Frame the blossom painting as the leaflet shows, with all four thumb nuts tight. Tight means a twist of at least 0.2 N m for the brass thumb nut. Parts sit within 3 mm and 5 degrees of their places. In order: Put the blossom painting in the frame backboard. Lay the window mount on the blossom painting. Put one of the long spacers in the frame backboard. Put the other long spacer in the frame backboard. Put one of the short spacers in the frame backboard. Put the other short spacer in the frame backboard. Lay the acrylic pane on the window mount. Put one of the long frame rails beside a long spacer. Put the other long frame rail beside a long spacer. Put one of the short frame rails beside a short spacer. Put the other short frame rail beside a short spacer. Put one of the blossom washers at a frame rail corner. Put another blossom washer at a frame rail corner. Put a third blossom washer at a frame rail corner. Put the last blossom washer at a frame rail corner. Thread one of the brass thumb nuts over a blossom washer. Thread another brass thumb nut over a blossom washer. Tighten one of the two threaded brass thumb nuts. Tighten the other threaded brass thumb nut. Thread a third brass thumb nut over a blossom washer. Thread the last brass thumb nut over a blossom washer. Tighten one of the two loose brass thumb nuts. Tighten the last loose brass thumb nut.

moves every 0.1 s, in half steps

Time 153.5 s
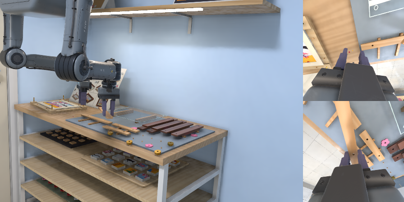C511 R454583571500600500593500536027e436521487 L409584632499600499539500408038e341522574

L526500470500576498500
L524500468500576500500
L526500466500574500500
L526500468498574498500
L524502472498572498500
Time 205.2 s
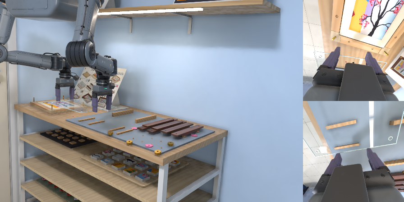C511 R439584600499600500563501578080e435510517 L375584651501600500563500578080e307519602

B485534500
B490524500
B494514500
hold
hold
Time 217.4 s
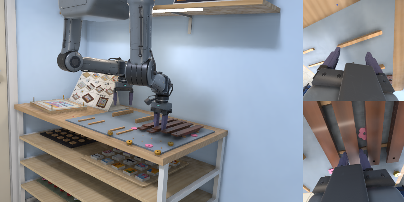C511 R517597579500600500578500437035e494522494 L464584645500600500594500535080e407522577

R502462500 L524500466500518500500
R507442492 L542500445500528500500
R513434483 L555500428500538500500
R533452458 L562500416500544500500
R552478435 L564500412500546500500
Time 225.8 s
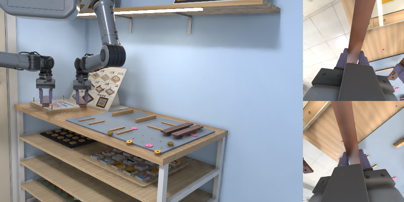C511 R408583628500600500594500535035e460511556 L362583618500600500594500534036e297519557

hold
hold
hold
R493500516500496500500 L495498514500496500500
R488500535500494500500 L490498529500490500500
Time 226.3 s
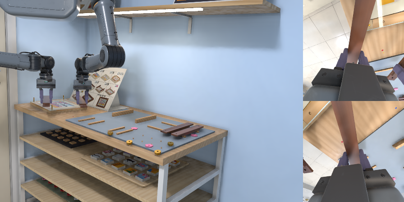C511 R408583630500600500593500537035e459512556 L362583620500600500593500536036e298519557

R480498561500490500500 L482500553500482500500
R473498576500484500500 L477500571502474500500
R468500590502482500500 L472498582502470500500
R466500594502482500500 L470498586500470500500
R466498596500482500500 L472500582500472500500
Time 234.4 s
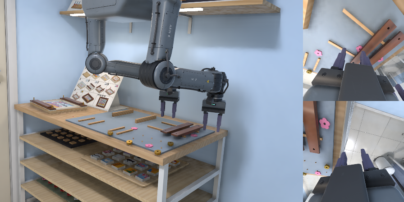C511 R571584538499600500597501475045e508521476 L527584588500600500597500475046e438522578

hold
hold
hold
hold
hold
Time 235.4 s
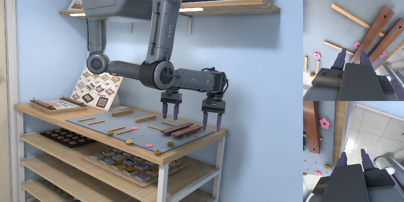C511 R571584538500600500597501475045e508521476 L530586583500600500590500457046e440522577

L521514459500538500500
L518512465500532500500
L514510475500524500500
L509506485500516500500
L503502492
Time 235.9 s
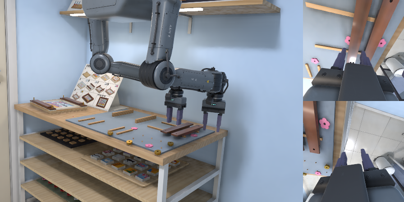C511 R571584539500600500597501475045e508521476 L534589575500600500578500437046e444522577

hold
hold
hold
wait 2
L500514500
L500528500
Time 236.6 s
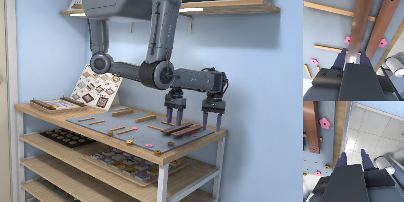C511 R571584539499600500597501475045e508521476 L533591575500600500578500437046e444522576

L500532498
L500530498
L500524500
L500516502
hold
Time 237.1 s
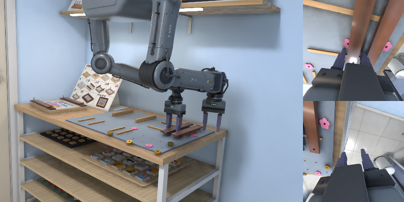C511 R571584539500600500597501475045e508521476 L533597575500600500578500437046e446522574

hold
hold
L498500498500500500460
L498500500500500500460
L500500500500500500460
L500500500500500500460
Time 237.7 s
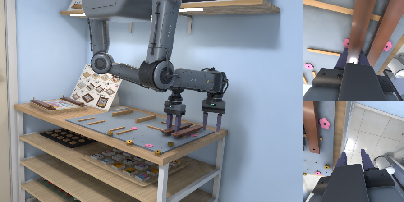C511 R571584538499600500597501475045e508521476 L533597575500600500578500437036e446522574

L500500500500500500490
L500500500500500500490
L500500500500500500490
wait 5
R489500511500504500500 L500482500
R476498524500510500500 L498460500
R461498542500518500500 L488440503
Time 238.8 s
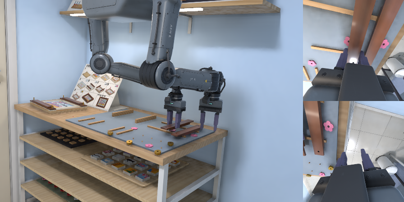C511 R568584541500600500596501471045e508521476 L533593575500600500578500437035e444522575

R448500555500526500500 L471432508
R440502564500528500500 L439454512500500500500
R435500568500530500500 L407484516
R436500564500530500500 L393498519
R442502558500526500500 L398500519
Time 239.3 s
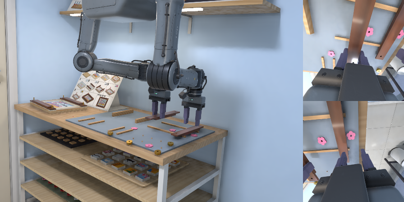C511 R551584560500600500583500445045e514522477 L512583579501600500578499437035e425521579

R457510547500520500500 L415502516
R470518532500514500500 L433502512
R483520517500508500500 L453500507
R496518506 L470500506
R500510502502500500500 L486500503
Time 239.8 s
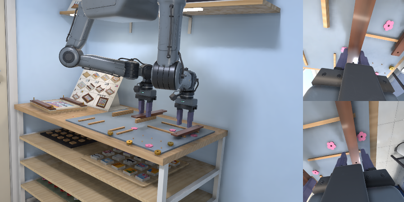C511 R545589566500600500578499437045e517522481 L497583582500600500578500437035e409517577

R500504500
hold
hold
R500514500
R500528500
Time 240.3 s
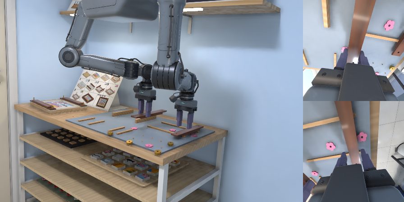C511 R545591566500600500578500437045e517522481 L497583582500600500578500437035e408516577

R500532500500498500500
R500528500
R500522500
R500516500
hold
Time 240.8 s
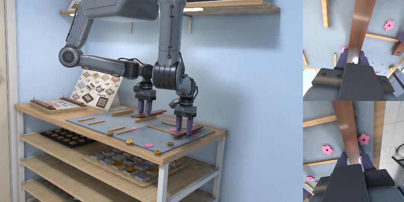C511 R545597566500600500578500438045e517522482 L497583582500600500578500437035e408516577

hold
R500500500
hold
R500500500500500500460
R500500500500500500460
R500500500500500500460
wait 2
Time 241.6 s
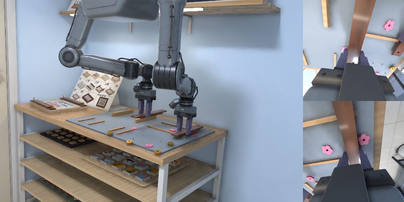C511 R545597566500600500578500438035e517522482 L497583582500600500578500437035e408516577

R500500500500500500463
hold
hold
R500482500
R500460500
R492440493
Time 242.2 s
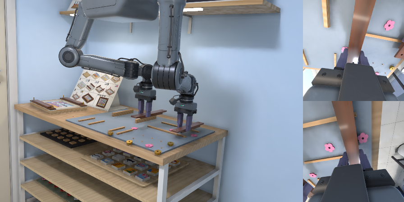C511 R545593566500600500578500438035e517522481 L497583582500600500578500437035e408516577

R479432483
R454454463
R432482443
R420496435
R424500437
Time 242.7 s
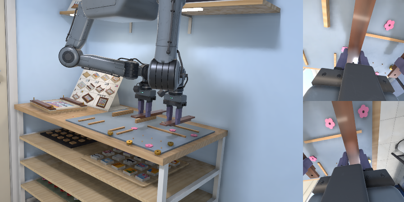C511 R531583554500600500578500438035e514520466 L497583581500600500578500437035e408516577

R435500448
R449500456
R464500470
R477500482500500502500
R488500493
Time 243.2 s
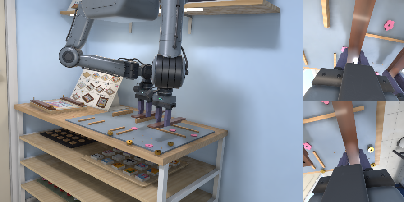C511 R518583544500600500578500438035e516517454 L497583581500600500578500437035e408516577

hold
hold
hold
B500502501
B500508505
B500516511
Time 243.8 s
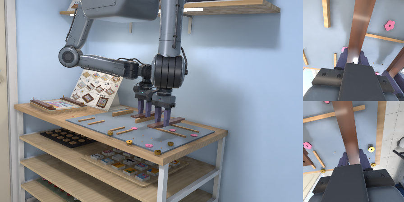C511 R517583544500600500579500438035e515517455 L497583582500600500578500438035e407516578

B500524517
B500532522
B500539527
B499546532
R498500502 B499552536
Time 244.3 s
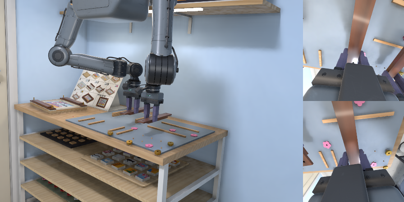C511 R503583563500600500584500446035e509517473 L479583599500600500584500445035e390516586

L496500502 B499557540
B498561543
B498565545
B498567546
B498569547
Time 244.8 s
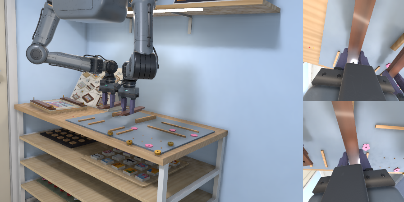C511 R472583593500600500592500460035e493517506 L442583624500600500592500460035e357516597

B497570548
B497569548
B498567547
B498565545
B498561543
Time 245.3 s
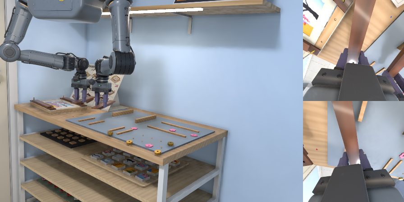C511 R433583620500600500597500478035e470517537 L398583645500600500597500477035e320516602

B499557540
B499552536
B499546531
B500539527
B500532523
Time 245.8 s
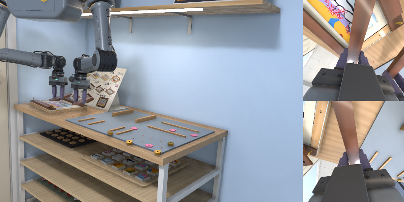C511 R402583634500600500600500491035e450517557 L364583655500600500599500490035e292516602

B500524517
B500516511
B500508506
hold
hold
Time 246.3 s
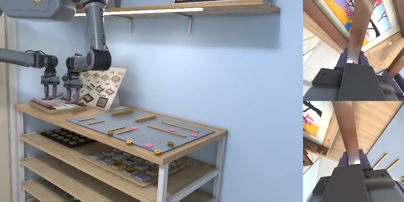C511 R393583638500600500600500495035e444517563 L354583656500600500600500494035e284516601

hold
hold
hold
hold
R498500502500502500500 L500500502
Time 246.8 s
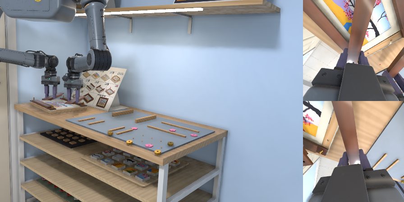C511 R394583637500600500600500495035e444517563 L355583656500600500600500494035e285516601

R492500505500510500500 L491498513500506500500
R481500513500518500500 L480498529500514500500
R466498524500532500500 L467498550500526500500
R454498531500544500500 L455498569500534500500
R449500537500552500500 L447500581502538500500
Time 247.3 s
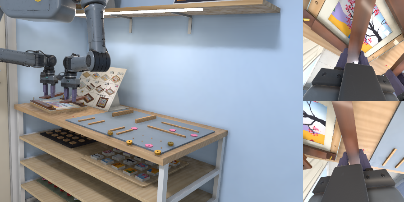C511 R388583641500600500597500475035e441519570 L349583665501600500598499479035e291517597

R447500539500554500500 L444500582502540502500
R450500535500552500500 L442500584500542502500
R456500529502548500500 L442498586500542500500
R468510522502534500500 L447498581502540500500
R479520515500520500500 L451502573502536502500
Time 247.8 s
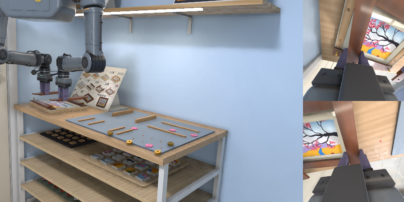C511 R375584651500600500573500432035e432522582 L332583690500600500580500440035e305521604

R487522507 L462510556500528502500
R496518504 L476518536500518500500
R500512498 L489522517
L496522504502502500500
L498512500
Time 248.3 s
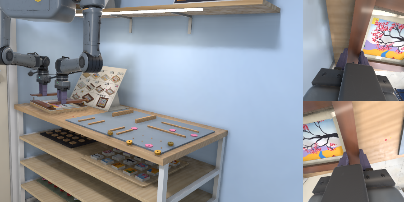C511 R373588652500600500571500429035e429522583 L326588699500600500570500429035e307522611

hold
hold
L502500500
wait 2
R500504502500502500500 L500506502
R500506504500502498500 L502512502498500498500
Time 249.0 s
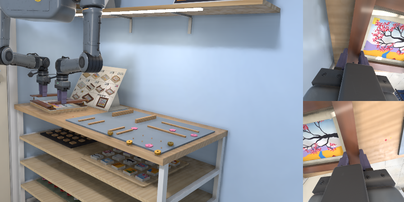C511 R373588652500600500571500429035e429522583 L326588699500600500571500429035e306522611

R498508502 L502514500
R500508502 L502514500500500500500
R500510500 L498518500
R500512500 L498524500
R500516500 L500520502
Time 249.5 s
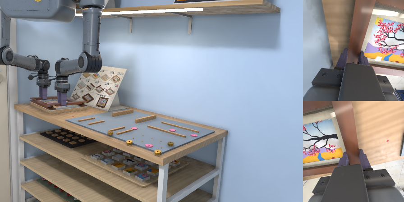C511 R373591652501600500570499429035e428522584 L326594699500600499570499429035e306522613

R500522498 L500516500
R500520498 L500508500
R500514500
R502508500
hold
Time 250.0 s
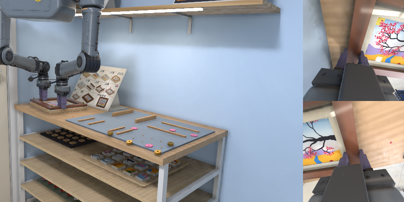C511 R373595652500600500570500429035e427522583 L326595699500600500570500429035e306522613

hold
R502502500500500500510 L500504500500500500510
hold
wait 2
L500500500
hold
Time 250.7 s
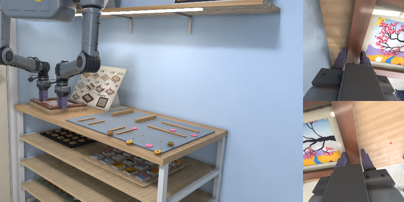C511 R373596652500600500570500429045e427522583 L326596699500600500570500429045e306522613

R500492502 L500492500
R500478500 L500480500
R500464500 L498462496
R500454500 L497446486
R498458500 L492452469
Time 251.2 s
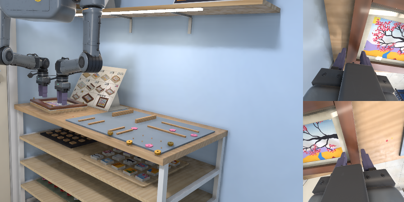C511 R373588652500600500570500429045e429522584 L326588698500600500570500429045e307522610

R500470498 L485472449
R500482498 L482490439
L484498443
L489500459
L494500474
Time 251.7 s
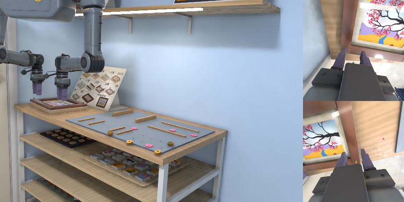C511 R373584652500600500570500429045e431522584 L322584684500600500570500429045e306519596

L497500486
L498500496
hold
hold
hold
B500498498
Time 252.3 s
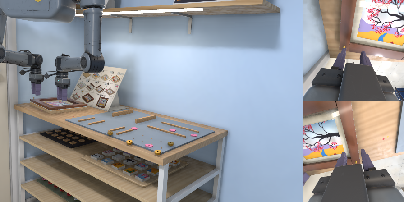C511 R373584652500600500570500429045e431522584 L322584682500600500570500429045e305518594

B500493491
R502500500 B500486482
B500479473
B499472464
L502500498 B498466456
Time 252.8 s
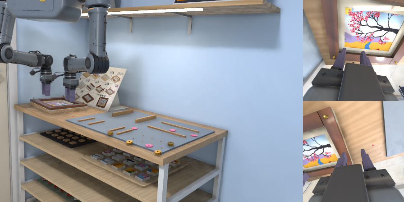C511 R388584648500600500563500422045e439522577 L340584683500600500563500422045e314518597

B498460448
B498454441
B497450435
B497446430
B496443426
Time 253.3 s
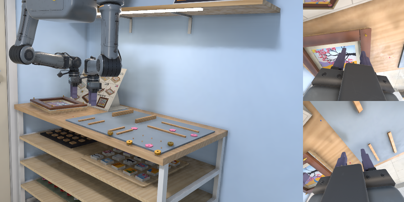C511 R426584630500600500542500409045e456522551 L388584676500600500542500409045e340518599

B496441423
B496440421
B495439420
B495439421
B496440422
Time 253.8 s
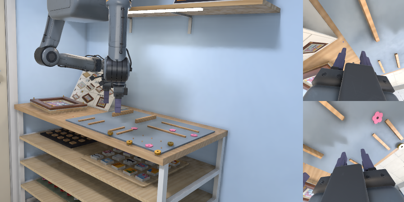C511 R465584596500600500513500401045e470522512 L443584652500600500513500401045e373518593

B496442424
B496444428
B497448433
B498452438
B498457444
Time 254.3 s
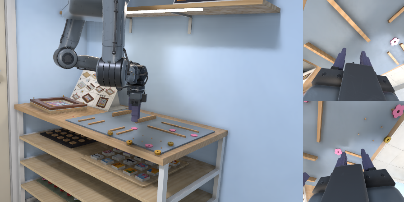C511 R489584559500600500487500401045e472522475 L482584618500600500487500401045e400518579

B498463451
B499469459
B499475468
B500482477
B500490486
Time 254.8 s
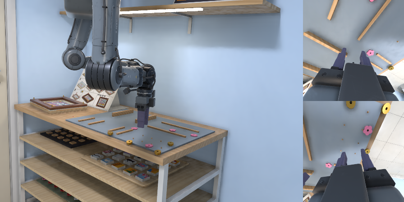C511 R497584539500600500474500403045e468522455 L497584598500600500474500403045e413518569

hold
hold
hold
hold
hold
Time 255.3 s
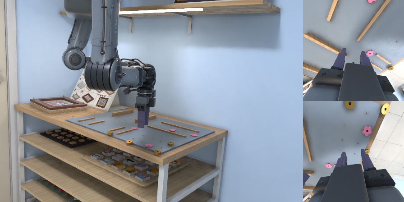C511 R497584539500600500474500403045e468522455 L498584598500600500474500403045e414518568

hold
R500500500500498500497 L502500500500500500497
R502502494500488500500 L515500493500502500500
R507506484500476500500 L533500486500504500500
R512510475500460500500 L558500476500506500500
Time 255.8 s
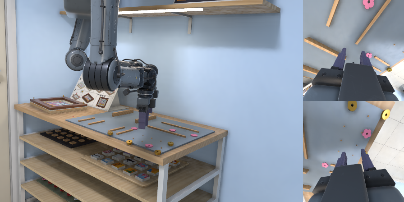C511 R498585537500600500487500401043e468522453 L503584596500600500472500404043e416519570

R516514469500446500500 L576500467500508500500
R519516461500438500500 L587498462500508500500
R519518459500434500500 L591498462500508500500
R517518461500434500500 L589500462500510500500
R516514465500440500500 L580506465500510500500
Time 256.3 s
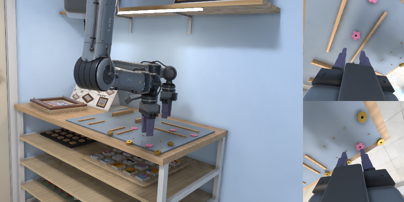C511 R503589526500600500546500411042e463521447 L526584586499600500464500407042e435522577

R514512471500450500500 L560520474
R510510477500460500500 L537532482498502498500
R505508484500474502500 L516532493
R503504490500484502500 L502524498
R502502496500492500500 L500512500
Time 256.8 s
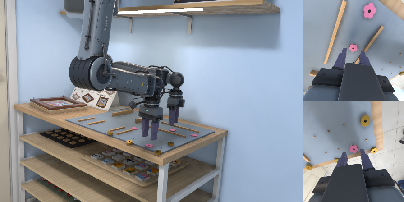C511 R505591521500600500569500428042e461521444 L533591583500600500462500407042e444522579

L500504500
hold
hold
hold
hold
R500514500500498500500 L500514500
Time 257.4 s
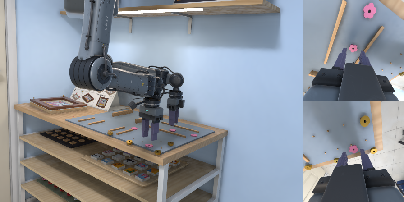C511 R505592521500600500569500428042e461521444 L533592583500600499462500407042e444522579

R500528500 L498528500
R500532500 L498532502502500500500
R500528500 L500530502
R498522500 L500524500
R500516500 L500516498
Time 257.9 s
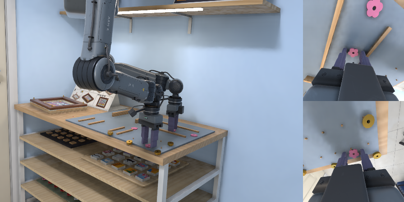C511 R505599521500600500570500428042e463521445 L533600583500600500462500407042e446522581

R500508500
L500502500
hold
hold
R500500500500498500460 L500500500500500500460
R500500500500498500460 L500500500500500500460
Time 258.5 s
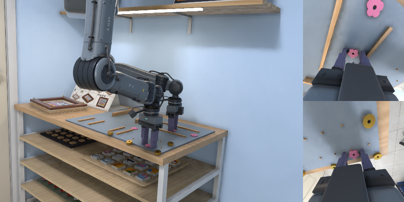C511 R505600521500600500570500429042e464521445 L533600583500600500462500407042e446522581

R500500500500500500460 L500500500500500500460
hold
L500500500500500500460
R500500500500500500470
hold
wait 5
